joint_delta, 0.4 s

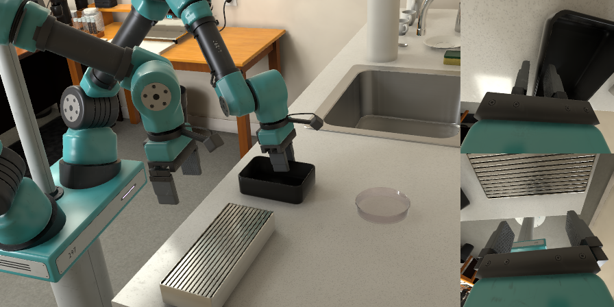R joints -13 16 113 -26 54 28, 540 -250 181, 9 0 -100, 0 -100 0, 94. L joints -19 39 107 -36 37 41, 639 95 41, 17 -3 -98, -12 -99 1, 28. Camera 987 -1039 715, -35 81 -47, 93 35 -10

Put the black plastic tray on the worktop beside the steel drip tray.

L502505504492492507501
